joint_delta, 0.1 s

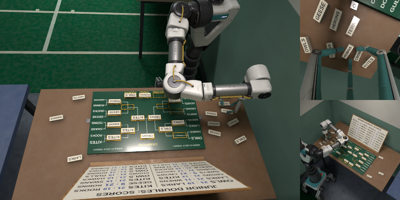R joints 84 23 -75 101 -100 102 96, 476 13 856, 0 0 -100, -93 36 0, 48, tips 0 -30 199, 26 16 199, -26 16 199. Torso joints 270. Base. Camera 826 -594 1743, -47 18 -87, 24 97 8

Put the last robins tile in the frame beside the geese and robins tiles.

R495479495484489491508501t500499500i500500500m501500500
